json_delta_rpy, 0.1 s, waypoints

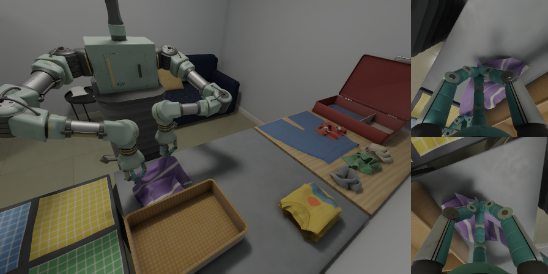R 435 -100 898, 0 -1 -100, -67 74 0, 0, tips 0 -6 146, 6 1 147, -10 6 147. L 359 69 899, 0 0 -100, 36 93 0, 0, tips 0 7 146, 3 -6 146, -7 -5 145. Base. Camera 959 -130 1492, -65 45 -61, 52 85 8

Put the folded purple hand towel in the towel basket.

{"right": {"position": {"x": 0.1, "y": -0.7, "z": -0.4}, "rotation": {"roll": 0.5, "pitch": -0.2, "yaw": 0.0}, "grip": 0.30, "thumb": {"thumb_x": 0.0, "thumb_y": 28.8, "thumb_z": -21.3}, "index": {"index_x": -36.4, "index_y": -18.7, "index_z": -35.0}, "middle": {"middle_x": 36.3, "middle_y": -22.1, "middle_z": -33.8}}, "left": {"position": {"x": 0.0, "y": -0.5, "z": -0.5}, "grip": 0.28, "thumb": {"thumb_x": 0.0, "thumb_y": -29.6, "thumb_z": -21.3}, "index": {"index_x": -31.8, "index_y": 22.7, "index_z": -32.9}, "middle": {"middle_x": 31.7, "middle_y": 19.8, "middle_z": -30.1}}, "base": {"forward": -0.2, "left": -0.3, "turn_left": 0.0}}
